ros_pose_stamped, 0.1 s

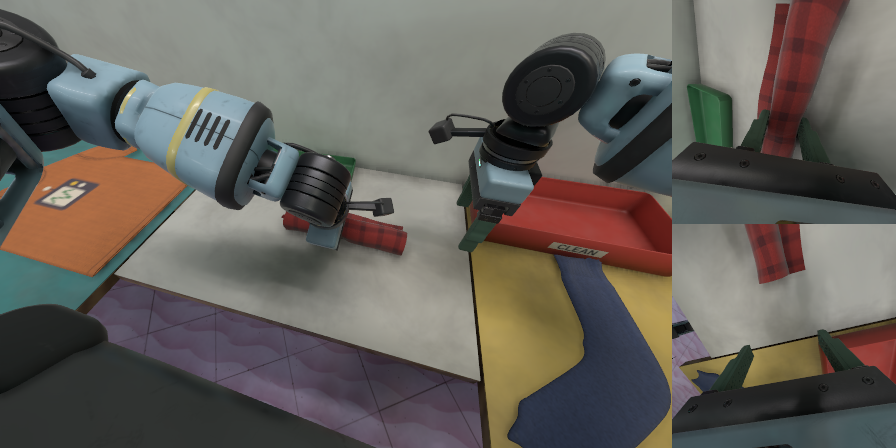R 542 -103 112, 0 1 -100, 100 1 0, 90. L 536 114 32, 50 1 -87, -87 -1 -50, 40. Base. Head 17 49. Camera 223 23 411, 63 19 -75, 29 -96 0
right_pose: {position: {x: 0.5417, y: -0.1028, z: 0.1124}, orientation: {x: -0.703, y: -0.711, z: -0.002, w: 0.003}}
right_gripper: {position: 0.0903}
left_pose: {position: {x: 0.5355, y: 0.1137, z: 0.0318}, orientation: {x: -0.686, y: 0.681, z: -0.181, w: 0.184}}
left_gripper: {position: 0.0403}
base: {forward: 0.0000, left: 0.0000, turn_left: 0.000}
head: {pan: 0.298, tilt: 0.854}

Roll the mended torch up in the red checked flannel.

right_pose: {position: {x: 0.5419, y: -0.1026, z: 0.1120}, orientation: {x: -0.703, y: -0.711, z: -0.002, w: 0.003}}
left_pose: {position: {x: 0.5359, y: 0.1138, z: 0.0301}, orientation: {x: -0.686, y: 0.681, z: -0.179, w: 0.184}}
left_gripper: {position: 0.0310}
base: {forward: 0.0000, left: -0.0001, turn_left: 0.000}
